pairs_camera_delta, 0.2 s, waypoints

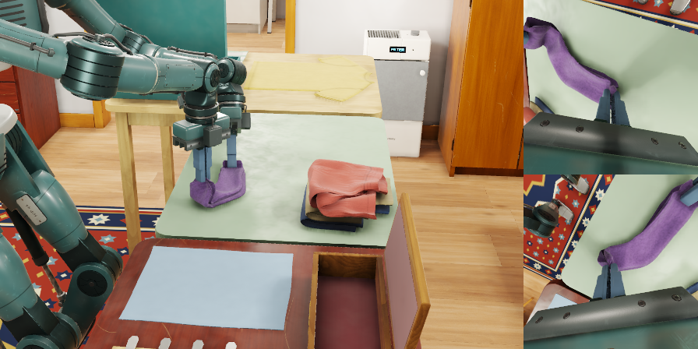R -120 0 1414, -1 91 41, 73 -28 62, 3. L -68 -27 1583, 2 100 -5, -4 5 100, 4. Base. Camera 1414, 0 -90 -43

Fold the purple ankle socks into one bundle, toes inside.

R: position x=+1 y=+0 z=+1 rotation rx=+0.0 ry=-0.2 rz=-0.1 grip=-3 | L: position x=+0 y=+0 z=+0 rotation rx=-0.2 ry=+0.0 rz=+0.0 grip=+2
